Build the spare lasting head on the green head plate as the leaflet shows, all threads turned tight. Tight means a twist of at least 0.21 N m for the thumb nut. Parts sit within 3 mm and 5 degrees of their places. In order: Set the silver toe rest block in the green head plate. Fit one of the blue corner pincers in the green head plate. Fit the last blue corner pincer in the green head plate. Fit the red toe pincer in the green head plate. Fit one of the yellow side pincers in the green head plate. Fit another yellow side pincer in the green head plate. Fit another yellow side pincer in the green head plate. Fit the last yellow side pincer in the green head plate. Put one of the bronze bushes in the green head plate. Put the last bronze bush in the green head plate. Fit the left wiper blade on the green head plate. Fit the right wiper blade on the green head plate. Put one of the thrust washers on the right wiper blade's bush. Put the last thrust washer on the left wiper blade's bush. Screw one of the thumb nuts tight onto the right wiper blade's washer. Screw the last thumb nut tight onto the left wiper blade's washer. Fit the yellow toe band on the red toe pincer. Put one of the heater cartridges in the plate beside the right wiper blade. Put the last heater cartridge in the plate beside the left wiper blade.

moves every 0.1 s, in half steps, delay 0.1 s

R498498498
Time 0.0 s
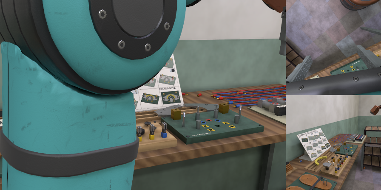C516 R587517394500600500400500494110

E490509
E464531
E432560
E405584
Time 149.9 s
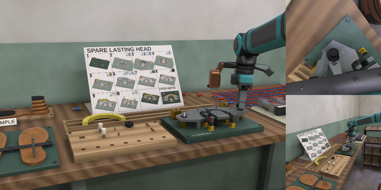C516 R594582502500600500462500407027

R503498496500630500500
R502498496500630500500
R502498497500628500500
R502498496500628500500
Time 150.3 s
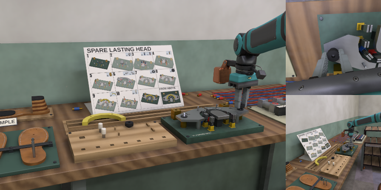C516 R594582502500600500403500476027

R501498496500630500500
R500498496500630500500
R501498496500630500500
R501498497500630500500
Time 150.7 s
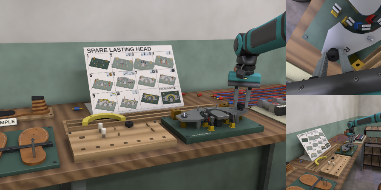C516 R594582502500600500412500547027

R501498497500630500500
R500498497500630500500
R499498497500630500500
R501498498500630500500
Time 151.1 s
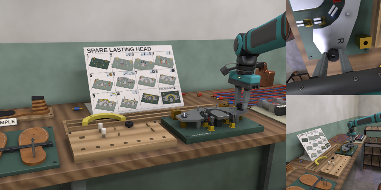C516 R594582502500600500486500599027

R500498498500630500500
R500498498500630500500
R499498498500630500500
R501498497500630500500
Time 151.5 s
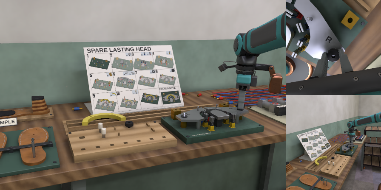C516 R594582502500600500556500583027

R500498497500622500500
R501498498500590500500
R501498498500552500500
hold
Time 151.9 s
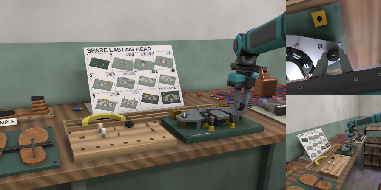C516 R594582502500600500596500529027

R501496498500506500500
hold
hold
R500496498500500500511
